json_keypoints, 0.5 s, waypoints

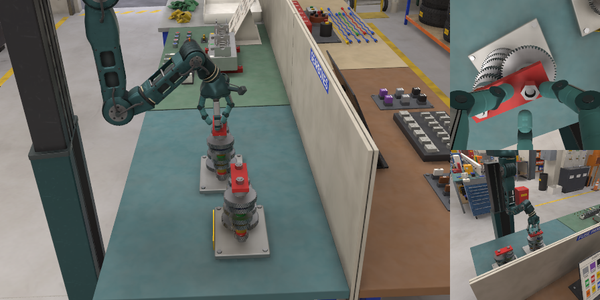R 367 28 225, 0 0 -100, -90 -43 0, 34, tips 0 -24 153, 24 14 154, -21 12 152. Base. Camera 201 -1336 914, 12 86 -50, 99 -16 -4
{"arm": {"points": [367.7, 28.4, 344.5, 391.9, 40.0, 224.5, 343.0, 16.9, 224.6], "thumb": [0.0, -24.2, 152.5], "index": [24.3, 14.1, 153.6], "middle": [-20.6, 11.9, 152.4]}, "base": [0.0, 0.0, 0.000]}

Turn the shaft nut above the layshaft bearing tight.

{"arm": {"points": [366.4, 1.7, 344.3, 389.2, 12.8, 224.2, 342.7, -9.1, 224.4], "thumb": [0.0, -24.8, 152.5], "index": [20.5, 11.9, 152.9], "middle": [-20.6, 11.5, 152.6]}, "base": [-0.1, 0.0, 0.001]}
